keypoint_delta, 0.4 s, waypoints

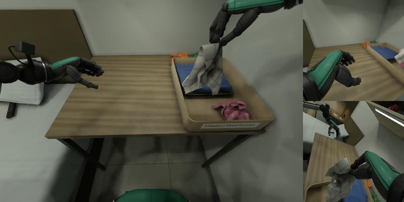R 184 145 344, -21 97 14, -82 -25 51, 0, tips 16 39 126, 22 49 125, 8 50 126, -13 47 122, -28 49 109. L -203 276 356, 70 71 9, -4 16 -99, 57, tips 15 -11 124, 21 -82 125, 4 -83 125, -13 -83 122, -27 -85 109. Base. Head 0 40. Camera 1271, 0 75 66, 100 0 0

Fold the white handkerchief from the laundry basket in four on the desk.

R452473504483496519479487525t504542477i496478489m497487493r500500500l500500500 L478523505531462496526472488t500499500i500502500m500501500r500500500l500501500 B500500500
